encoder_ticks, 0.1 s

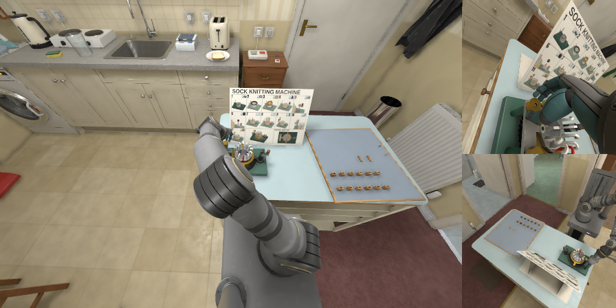R joints -77 40 -54 100 -3 38 69, 497 199 123, -1 0 -100, 85 -53 -1, 30, tips 12 18 105, 20 60 106, 5 61 106. Torso joints 536. Base. Camera 12 162 698, 59 1 -81, 2 -100 0
1169,2507,1433,3180,2013,2485,2839,30,12,18,105,20,60,106,5,61,106,536,0,0,2048

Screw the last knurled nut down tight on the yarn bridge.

1318,2338,1594,3309,1956,2243,2487,32,12,17,104,20,61,106,5,61,106,536,0,0,2048
